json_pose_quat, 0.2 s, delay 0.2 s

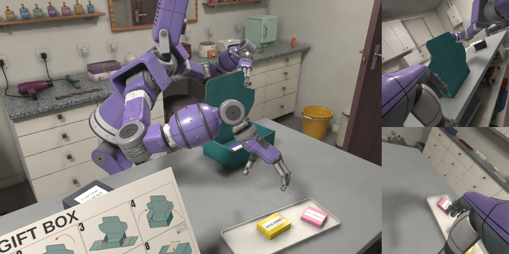R 527 -459 935, 0 1 -100, 95 -31 0, 96, tips 15 -11 123, 21 104 124, 4 105 125, -13 105 122. L 420 199 998, -11 -38 -92, -10 92 -37, 51, tips 15 -14 125, 21 -80 125, 4 -80 125, -13 -80 122. Base. Camera 467 -1228 1467, -18 88 -44, 98 19 -3
{"right": {"position": [0.527, -0.459, 0.935], "rotation": [0.003, -0.809, -0.588, -0.001], "gripper": 0.096, "thumb": [0.015, -0.011, 0.123], "index": [0.021, 0.104, 0.124], "middle": [0.004, 0.105, 0.125], "ring": [-0.013, 0.105, 0.122]}, "left": {"position": [0.420, 0.199, 0.998], "rotation": [0.061, 0.038, -0.979, 0.191], "gripper": 0.051, "thumb": [0.015, -0.014, 0.125], "index": [0.021, -0.080, 0.125], "middle": [0.004, -0.080, 0.125], "ring": [-0.013, -0.080, 0.122]}, "base": [0.000, 0.000, 0.000]}

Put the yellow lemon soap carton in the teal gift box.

{"right": {"position": [0.543, -0.527, 0.927], "rotation": [-0.002, -0.891, -0.454, 0.001], "thumb": [0.015, -0.011, 0.124], "index": [0.021, 0.105, 0.124], "ring": [-0.013, 0.106, 0.122]}, "left": {"thumb": [0.015, -0.014, 0.124], "middle": [0.004, -0.081, 0.125]}}
